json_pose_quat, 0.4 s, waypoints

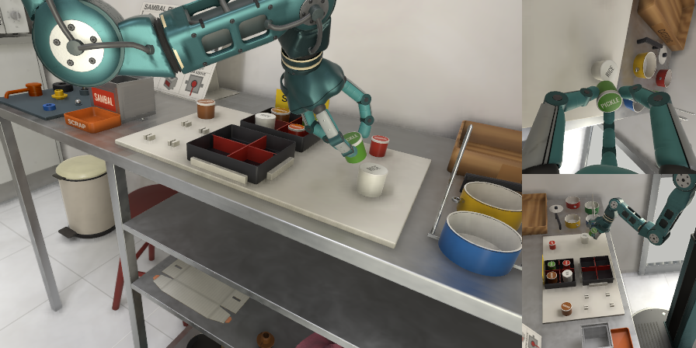R 419 -307 968, 37 -53 -76, -30 -84 44, 34, tips 0 -26 152, 22 13 151, -21 12 151. Base. Camera -123 -452 1173, 77 44 -46, 52 -85 6
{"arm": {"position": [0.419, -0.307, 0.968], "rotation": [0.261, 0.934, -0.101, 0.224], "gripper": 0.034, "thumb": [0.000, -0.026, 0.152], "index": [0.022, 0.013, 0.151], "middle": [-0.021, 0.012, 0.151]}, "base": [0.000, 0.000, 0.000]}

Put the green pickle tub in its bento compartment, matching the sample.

{"arm": {"position": [0.454, -0.195, 0.965], "rotation": [0.159, 0.917, -0.302, 0.208], "gripper": 0.019, "thumb": [0.000, -0.015, 0.147], "index": [0.008, 0.004, 0.145], "middle": [-0.008, 0.004, 0.145]}}
